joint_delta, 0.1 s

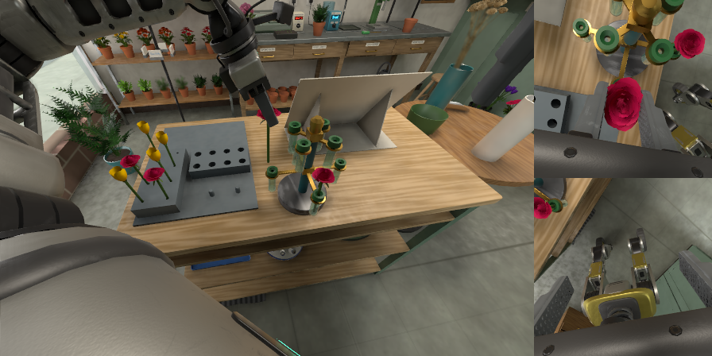R joints 144 30 -104 101 -42 97 -112, 328 -96 422, 0 0 -100, 0 -100 0, 110. L joints 115 66 -97 118 -75 75 1, 418 211 284, 26 -31 -91, -77 -63 -1, 31. Torso joints 473. Base. Head 30 48. Camera 109 39 485, 58 33 -74, 50 -87 0

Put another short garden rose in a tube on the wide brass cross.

L482487496500490478493499 B500500500
